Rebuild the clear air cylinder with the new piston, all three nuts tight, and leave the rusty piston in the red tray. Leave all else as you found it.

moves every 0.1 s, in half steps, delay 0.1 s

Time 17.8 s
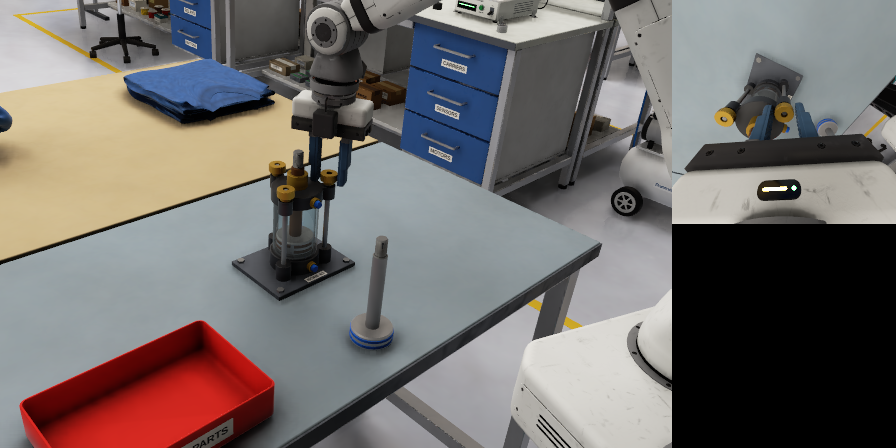C530 R505615481500600500586500449032e575513439

R502500501500626500500
R502498501500626500500
R500498500502626501500
R500500500502618501468
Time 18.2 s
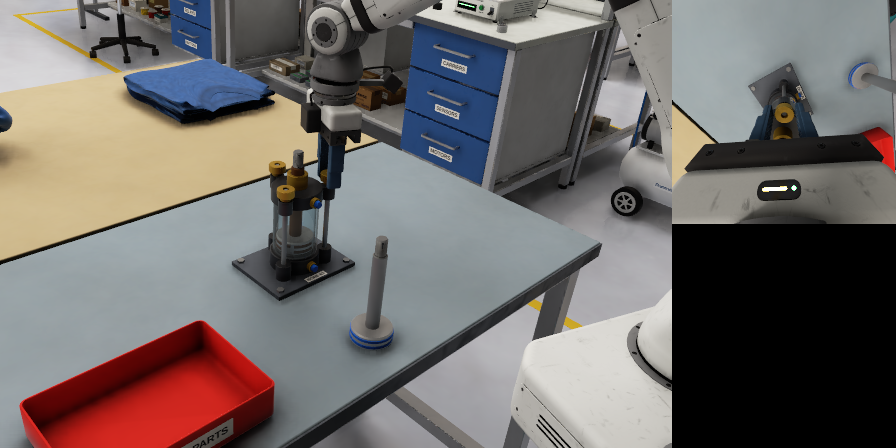C530 R505615481500600500513500401032e576512439

R501500498500576500500
R500500500500530500500
hold
R500498500500492500500
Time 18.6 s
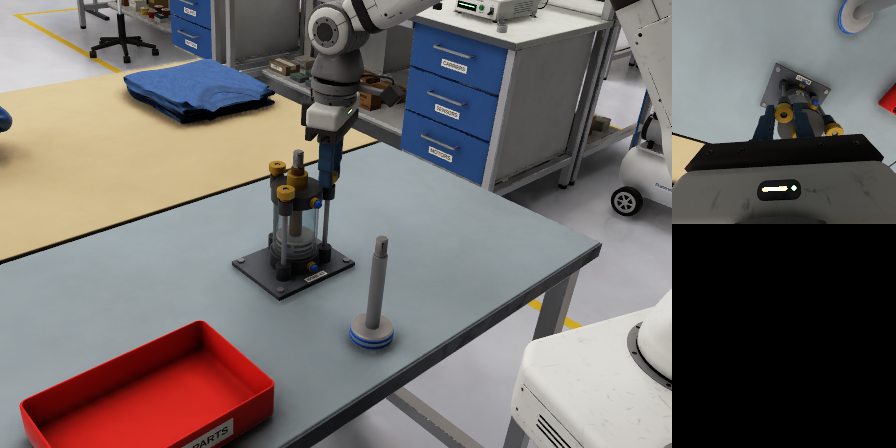C530 R505615481499600500468500405025e576512439

R500498500500450500500
R500498500500404500500
R500498500500378500500
R500498500500374500500
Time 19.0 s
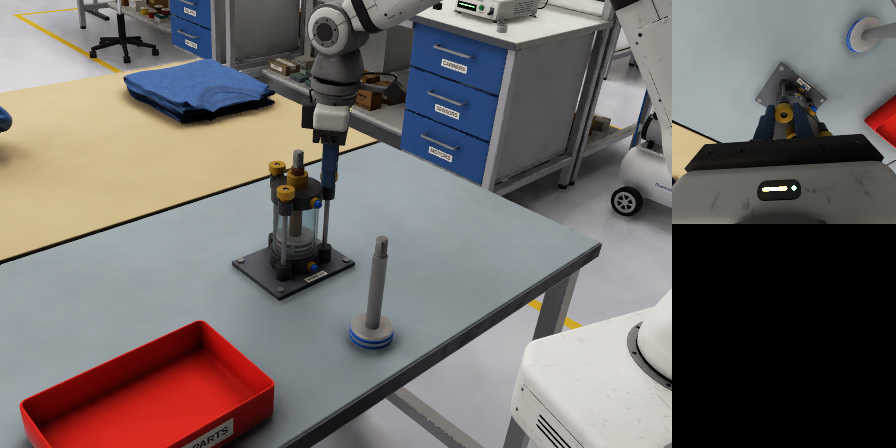C530 R505615481500600500513500401025e576512439

R500498500500374500500
R500498500500374500500
R500498500500374500500
R500498500500374500500
